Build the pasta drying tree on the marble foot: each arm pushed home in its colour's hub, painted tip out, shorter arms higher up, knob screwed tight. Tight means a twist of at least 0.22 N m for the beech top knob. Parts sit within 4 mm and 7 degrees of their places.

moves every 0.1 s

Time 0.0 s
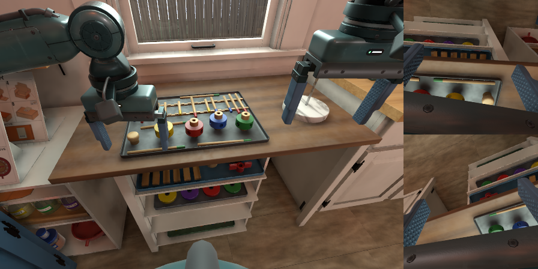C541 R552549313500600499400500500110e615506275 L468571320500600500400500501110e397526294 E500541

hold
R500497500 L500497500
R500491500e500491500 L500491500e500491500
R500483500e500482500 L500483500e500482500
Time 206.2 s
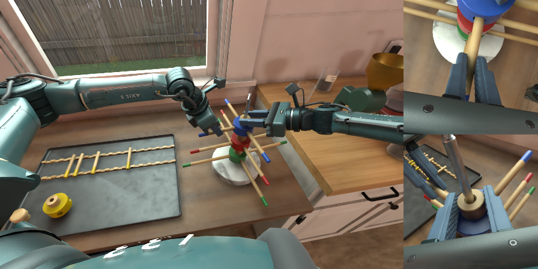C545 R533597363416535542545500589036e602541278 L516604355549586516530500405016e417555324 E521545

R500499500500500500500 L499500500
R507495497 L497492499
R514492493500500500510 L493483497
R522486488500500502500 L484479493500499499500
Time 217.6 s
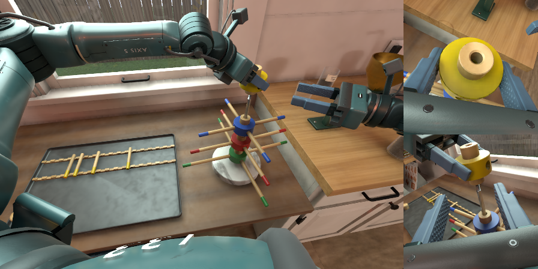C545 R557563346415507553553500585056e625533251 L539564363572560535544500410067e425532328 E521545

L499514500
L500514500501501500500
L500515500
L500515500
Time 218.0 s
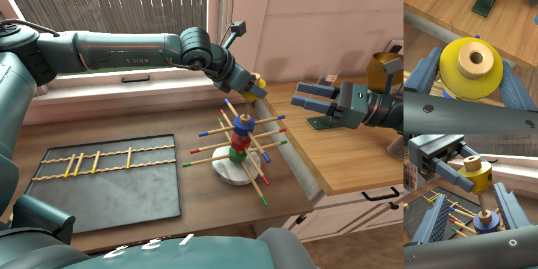C545 R557563346415507553553500585056e625533251 L539570363572559535543500410067e425534329 E521545

L499517501500500501500
L499515501
L499513500500501500500
L499513500
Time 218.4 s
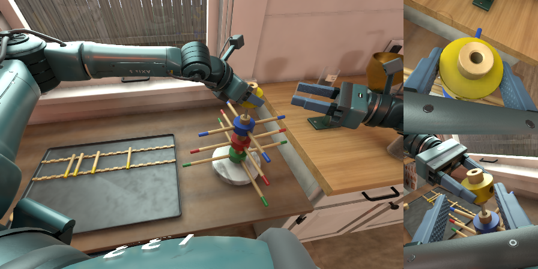C545 R557563346415507553553500585056e625533251 L539577363573560534542500409067e425537329 E521545

L499514501500501501500
L499513501500501501500
L499514501
L499514500500501500500
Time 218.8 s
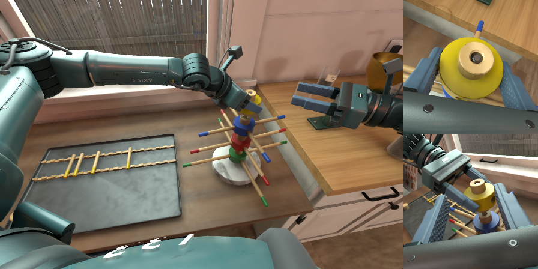C545 R557563346415507553553500585056e625533251 L539583363573560533541500409067e425540329 E521545

L499513500e500503500
L499510501
L499506501
L499503501501500501500
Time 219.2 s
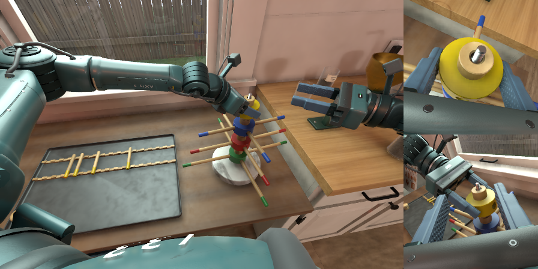C545 R557563346415507553553500585056e625533251 L539586363574560532540500408067e425542329 E521545

hold
hold
L499502501500500501521
hold
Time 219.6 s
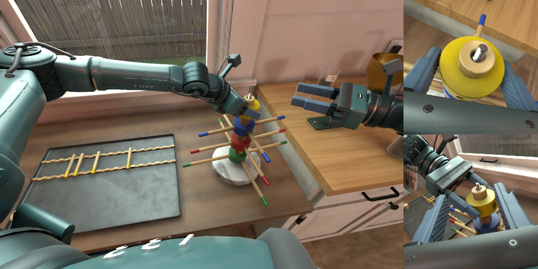C545 R557563346415507553553500585056e625533251 L539586363573560532540500408071e425542329 E521545

hold
hold
hold
hold
L497497498
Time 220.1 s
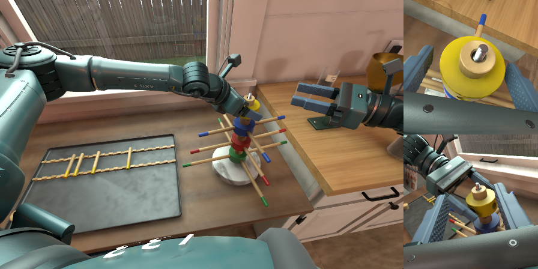C545 R557563346415507553553500585056e625533251 L539587363573560532540501408088e425542329 E521545

L491492495
R498501501500500499500 L482485492
R494503504498499496500 L473480489500499499500
R490505508495498492500 L465483490499496499500
